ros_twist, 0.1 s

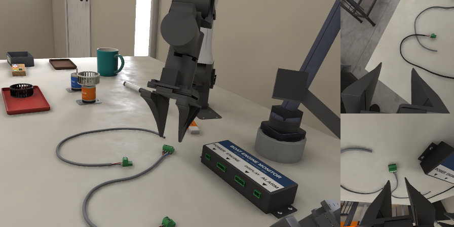R 239 -34 47, 27 27 -92, -75 66 -2, 37. L 315 327 109, 58 -30 -75, -79 -43 -44, 75. Camera 443 475 300, -34 -87 -36, -94 33 8

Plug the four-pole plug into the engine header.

right_twist: {linear: {x: 0.018, y: -0.029, z: -0.083}, angular: {x: -0.07, y: 0.15, z: 0.07}}
right_gripper: {position: 0.037}
left_twist: {linear: {x: 0.000, y: 0.000, z: 0.000}, angular: {x: 0.00, y: 0.00, z: 0.00}}
left_gripper: {position: 0.075}
